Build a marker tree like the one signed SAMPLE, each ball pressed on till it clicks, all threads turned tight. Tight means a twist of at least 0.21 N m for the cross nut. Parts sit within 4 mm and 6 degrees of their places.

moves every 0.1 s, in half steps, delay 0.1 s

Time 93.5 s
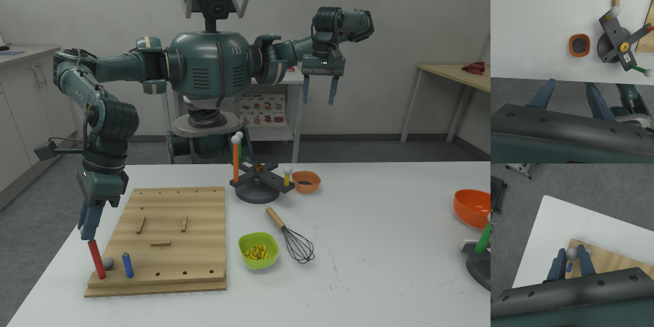C528 R425591357467591476442500581023e399534430 L551562467500600500401500512064e592514530

R499512502
R499512502502500501500
R500510500
R502510501
R500510500
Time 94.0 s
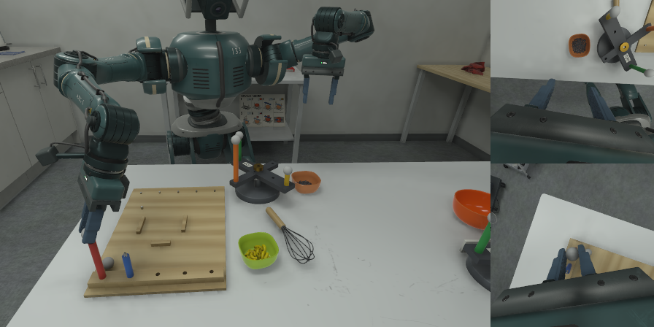C528 R424594358467591477442499581023e399535430 L551562467500600500401500512064e592514530

R500508500
hold
hold
hold
R500512500
R498526499503500499500
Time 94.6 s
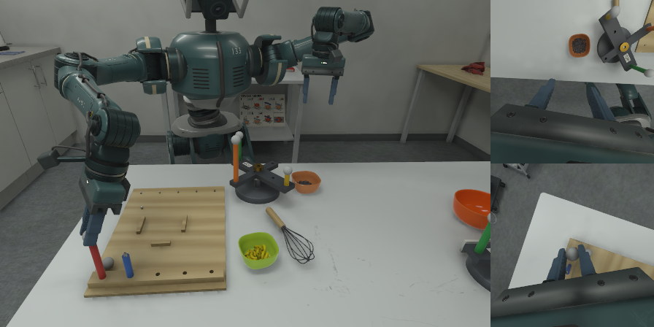C528 R424595358466591477442499581023e399536430 L551562467500600500401500512064e592514530

R497532501
R497542501507500500500
R495546501
R493550503
R493550503
